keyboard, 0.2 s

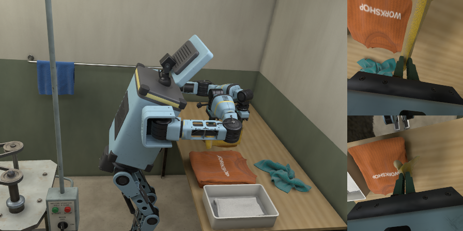R 317 933 1635, 1 100 -1, -21 1 98, 5. L 491 934 1663, 1 100 0, -18 1 98, 10. Base. Camera 1981, 5 47 88, 99 -11 0

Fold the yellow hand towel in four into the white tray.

R> x5 L> s1 x3 B 2 -35 0.2
